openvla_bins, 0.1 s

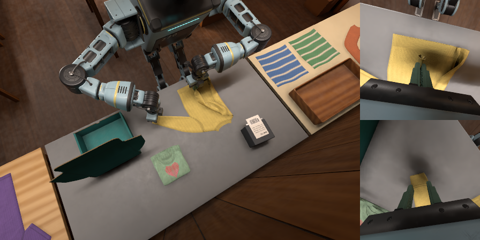R -132 -15 969, -2 33 94, 14 -93 33, 34. L 88 -187 1024, -3 34 94, 89 -43 18, 3. Base. Camera 956, 2 -34 -94

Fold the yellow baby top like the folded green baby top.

128 128 128 128 128 128 78 130 125 133 128 128 129 0 128 128 128
